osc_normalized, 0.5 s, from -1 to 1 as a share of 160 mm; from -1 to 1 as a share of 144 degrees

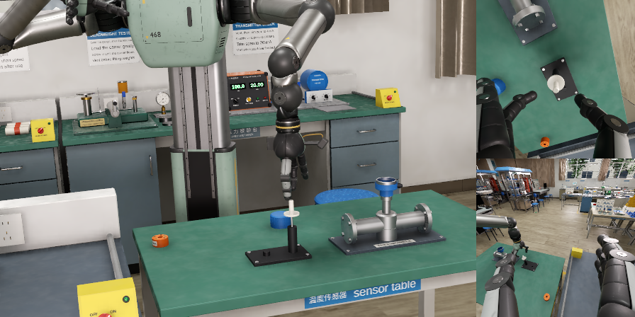R 509 -79 1426, 68 67 -29, 71 -70 7, 126, tips 0 -75 145, 23 74 147, 0 74 147, -23 74 147. L 585 426 974, -1 0 -100, 100 -3 -1, 60, tips 0 40 144, 23 -98 133, 0 -38 146, -23 -103 129. Base. Camera 2204 686 1437, -95 -23 -23, -22 97 -5

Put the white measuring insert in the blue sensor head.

[-0.003, 0.002, 0.001, 0.000, 0.000, 0.000, -1.00, 0.000, 0.000, 0.000, 0.000, 0.000, 0.000, 0.000, 0.000, 0.000, 0.000, 0.000, 0.000, 0.001, 0.000, -0.009, 0.000, 0.000, 0.000, 0.05, 0.000, 0.000, 0.000, 0.000, 0.000, 0.000, 0.000, 0.000, 0.000, 0.000, 0.000, 0.000, 0.000, 0.000, 0.000]
